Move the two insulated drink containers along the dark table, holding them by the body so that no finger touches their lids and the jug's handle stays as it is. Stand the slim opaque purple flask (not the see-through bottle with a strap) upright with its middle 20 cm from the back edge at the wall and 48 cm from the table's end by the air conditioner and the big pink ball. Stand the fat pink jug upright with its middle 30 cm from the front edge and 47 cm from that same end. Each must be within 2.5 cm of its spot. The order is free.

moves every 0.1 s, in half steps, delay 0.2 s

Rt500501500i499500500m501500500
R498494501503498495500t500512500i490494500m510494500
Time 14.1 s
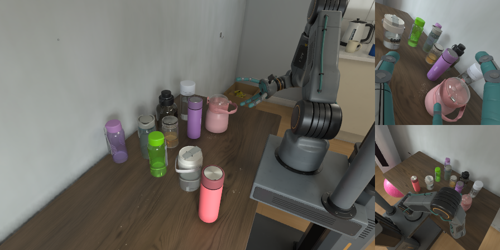C535 R568619478406530484483497598142t500418647i571541647m429541647e620526462

R498484501507492489500
R494474500511486482500t500510499i491495499m509495499
R490464501517480474500t500507499i491495499m509495499
R482460503520476469500t500506500i496498500m504498500
R474458504522474464500t500505500i496498500m504498500
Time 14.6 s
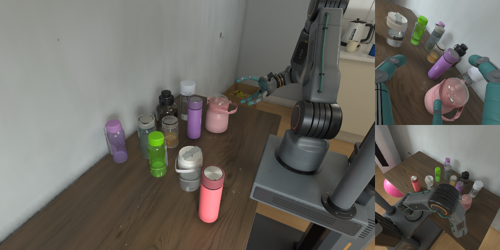C535 R567616478410538480476494597119t500432646i558533647m442533647e617521457

R466462506522474464500t500498501i494496501m506496501
R460464506522474464500t500508502i481489500m519489500
R454470508522474464500t500502500i499500500m501500500
R448474508524474461500t500510500i493496500m507496500
R442478509524474461500t500498498i509505499m491505499
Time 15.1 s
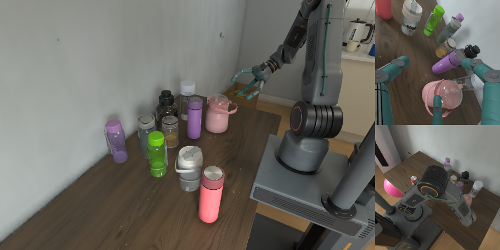C535 R560609479429565473455488588096t500440648i547527647m453527647e606511444

R436480509526476461500t500497499
R431486508526478463500
R426488510528482462500
R421494509531484463500
R417496511533486465500
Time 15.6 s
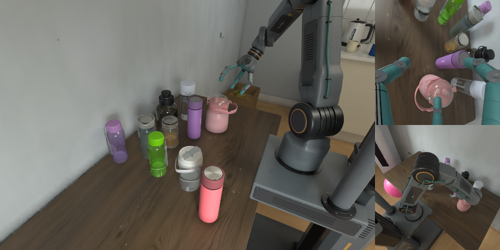C535 R550607481451584475439488579107t500438646i553531646m447531646e595507435

R413500510534490469500
R411502510535494471500
R411502510537498476500
R411506510537500483500
R413506510536502489500
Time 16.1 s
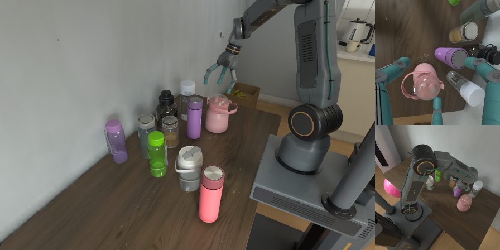C535 R533608483473596494431485571108t500438646i553531646m447531646e585507429

R413508510534502494500
R419508508532504496500
R425506508527504500500
R445504506521504502500
R468502504
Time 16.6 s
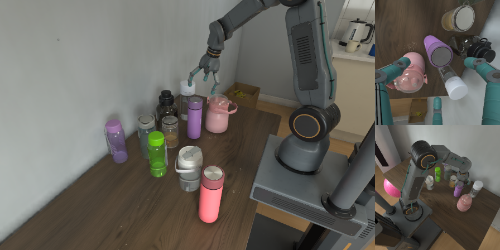C535 R515609486479596518431472567108t500438646i553531646m447531646e576508427

hold
hold
hold
hold
hold
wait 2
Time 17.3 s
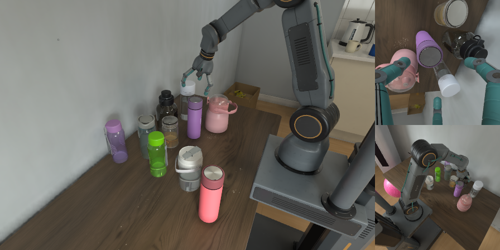C535 R512610486478595522432469567108t500438646i553531646m447531646e574508426

hold
R499516496t500502500i499499500m501499500
R498536492500498500500
R497566490
R497588490
R498606494500498500500
R499614496
R500608500
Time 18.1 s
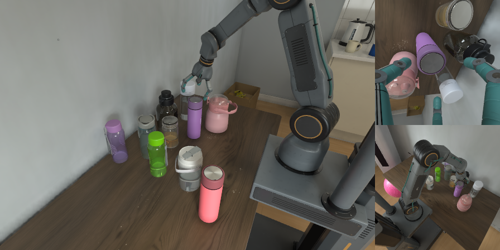C535 R512622485478595521431469566105t500440646i553530646m447530646e569512430

R502598499t500504500i495497500m505497500
R502580499
R502562499i495497500m505497500
R500538500t500502500i497498500m503498500
Rt500502500
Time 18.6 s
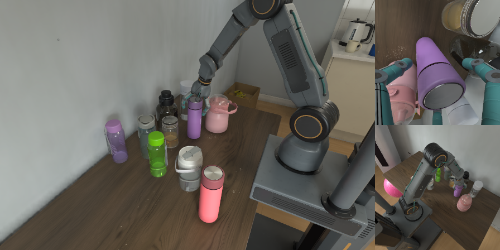C535 R512641485478595521431469566096t500443646i548527646m452527646e560520438

R502506499t500503500
Rt500501500i496498500m504498500
Rt500509500i485492499m515492499
Ri491495500m509495500
Rt500512500i489494500m511494500
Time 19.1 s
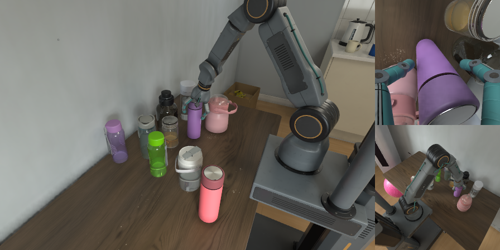C535 R512644485478595522431469566089t500446646i545525646m455525646e559521440

Rt500512500i490495501m499500501
Rt500512500i501500500
Rt500506499i491495498m511494498
Rt500514496i479487492m525486492
Rt500521493i467481486m535480486
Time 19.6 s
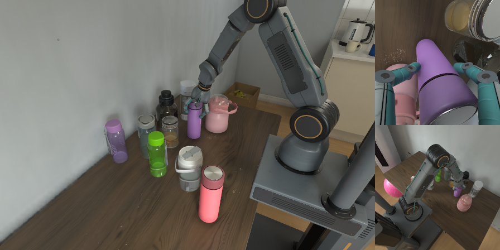C535 R512644485478595521431469566068t500460647i536521647m462522647e559521440

R500498500i468483486m533482486
Rt500522493i468484487
Ri468485487m532483487
hold
hold
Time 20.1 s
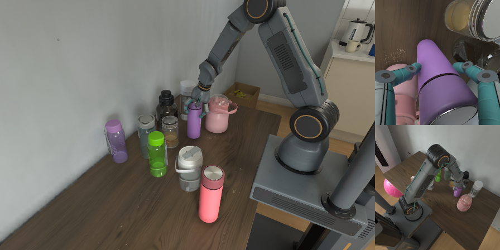C535 R512644485478595521431469566065t500459646i535519646m464520646e559521440

R502478499
R502454499
R500416500i468486487m533484487
R500386500
R502360499
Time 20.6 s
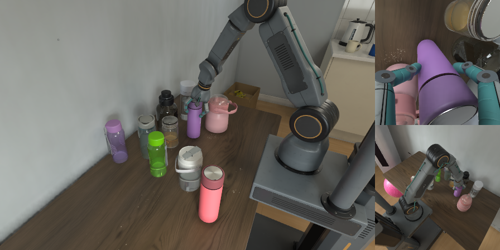C535 R512639485478595521431469566065t500460646i535519646m464520646e562518437

R502348499498500501500
R502342499
R499340498498500499500i467487487
R499342496
R495342489499498498500
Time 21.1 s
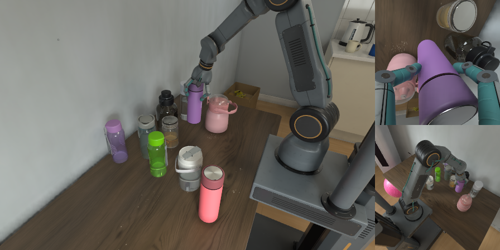C535 R512611485478595521431470566065t500460646i535519646m464520646e573509426

R485348477499494498500
R474354462499488498500
R457370442500482500500i467488487m533485487
R443388423500478500500
R429414405500474500500
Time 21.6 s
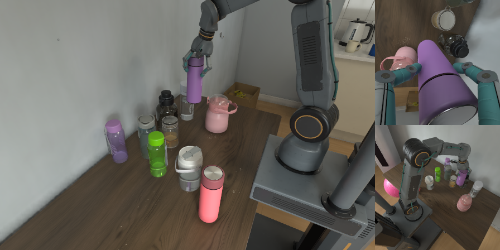C535 R509584481479596519428471563065t500460646i534519646m464520646e580504418

R419440393498470499500
R412464385498468499500
R411480381498466501500
R411490379500466500500t500520494i466488486m533485487
R411494379500466500500
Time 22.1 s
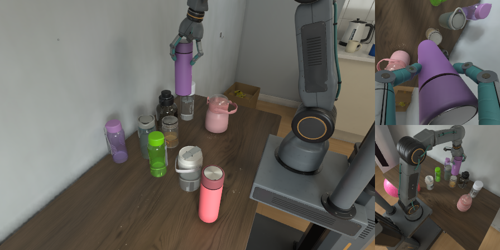C535 R494570461476596514417472549065t500460646i534520646m464521646e576504413

R411496379500468500500
R409496379498468501500
R409496379498470501500
R411496379498470501500
R411496381498470501500
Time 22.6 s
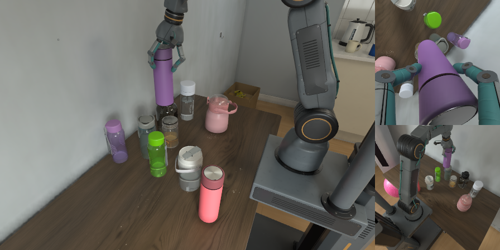C535 R475570437474596509408473529065t500460646i534520646m464521646e566508408

R411498381498472501500
R411506381498474501500
R412516383500474500500t500519495i465489486m534486487
R416538388500476500500
R420558397500480500500
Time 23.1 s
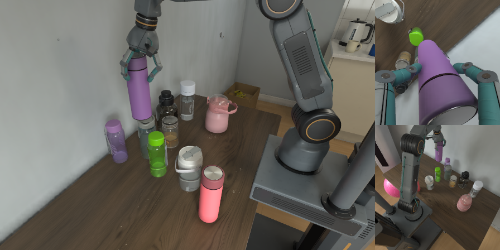C535 R455571410474596503404474509065t500460646i534520646m464521646e550515402

R432586414498484501500
R444606431498488501500
R461626453498490501500
R474636470
R485644486500496500500
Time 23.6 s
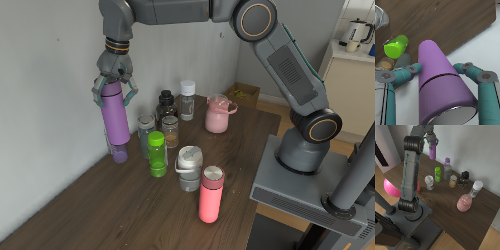C535 R441589393474597500403474498065t500461646i534520646m464521647e536526395

R492646494
R496646499500500500500t500517495m535486486
R498644501
R499636502
R499624502500500500500
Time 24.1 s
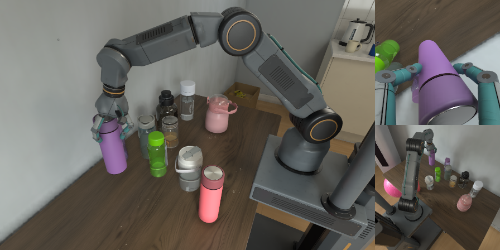C535 R438616391475597499403475496065t500461646i534520646m464521647e529534394

R499602502
R501578502
R502546501500500500500
hold
hold
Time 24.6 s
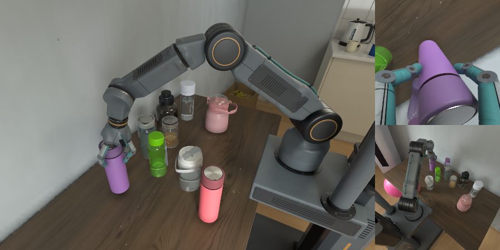C535 R437640391475597499403475497065t500461646i534520646m464521647e522542394

Rt500516496i465489485m535487486
hold
hold
hold
hold
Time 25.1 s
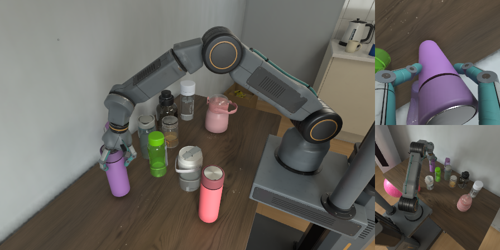C535 R437641391475597499403475497065t500461646i534520646m464521647e522543394

R502492501
hold
hold
R504494501
R504498501t500515496i465490486m536488486
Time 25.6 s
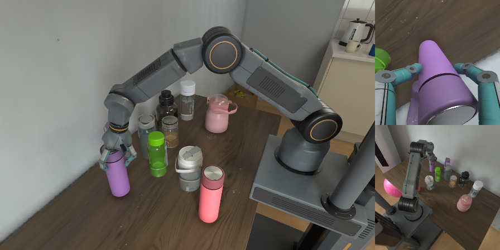C535 R437641391475597499403475497065t500461646i534520646m464521647e522543394

R504502501
R502504501
R502506501
R502504501
R502502501
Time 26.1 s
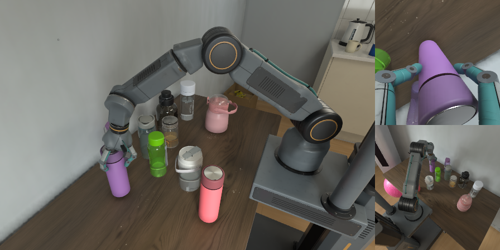C535 R437642391475597499403475496065t500461646i534520646m464521647e522543394

R504502501
R504502501
R504502501
R502494501t500514497m536488486
hold
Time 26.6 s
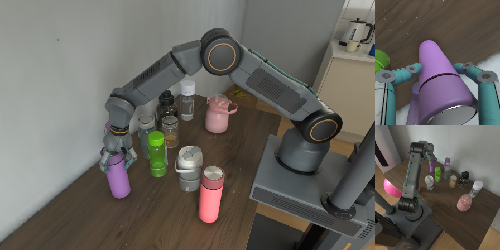C535 R438644391475597499403475497065t500461646i534520646m464522647e521544394

hold
hold
hold
hold
R502498501t500511497i469491489m532489488
